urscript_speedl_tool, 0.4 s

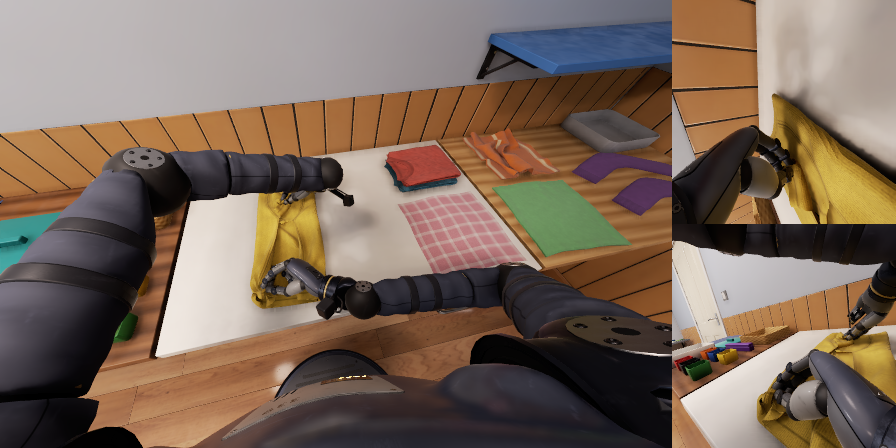R -154 509 193, -82 54 -18, -40 -32 86, 0, tips 17 47 122, 25 56 125, 5 52 124, -10 43 56, -22 42 51. L -150 501 461, -70 70 -15, 4 -18 -98, 0, tips 17 -45 122, 23 -57 125, 5 -52 123, -10 -43 56, -22 -42 51. Base. Head -11 53. Camera 1333, 0 80 60, 100 0 0

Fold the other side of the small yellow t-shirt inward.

speedl(in_tool([-0.005, -0.009, -0.017, 0.00, 0.00, 0.00]), a=5) # right
rq_move(255) # right
set_thumb([0.000, 0.000, 0.000]) # right
set_index([0.000, 0.000, 0.000]) # right
set_middle([0.000, 0.000, 0.000]) # right
set_ring([0.000, 0.000, 0.000]) # right
set_little([0.000, 0.000, 0.000]) # right
speedl(in_tool([0.004, 0.000, -0.003, 0.00, 0.00, 0.00]), a=5) # left
rq_move(255) # left
set_thumb([0.000, 0.000, 0.000]) # left
set_index([0.000, 0.000, 0.000]) # left
set_middle([0.000, 0.000, 0.000]) # left
set_ring([0.000, 0.000, 0.000]) # left
set_little([0.000, 0.000, 0.000]) # left
set_base([0.000, 0.000, 0.000])
set_head([0.00, 0.00])
